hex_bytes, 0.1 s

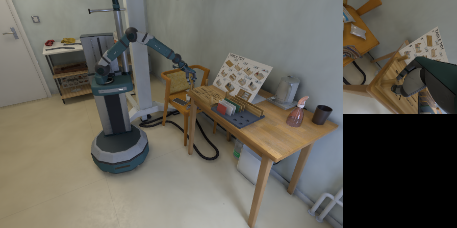R 157 642 1417, 14 95 -27, 90 -1 43, 9, tips 16 30 124, 15 63 126, 7 44 74. Base. Camera 1475, -1 56 83, 100 2 0

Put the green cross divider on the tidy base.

7D57FD76C800800800F138068127FA8077D67ED800800800800800800
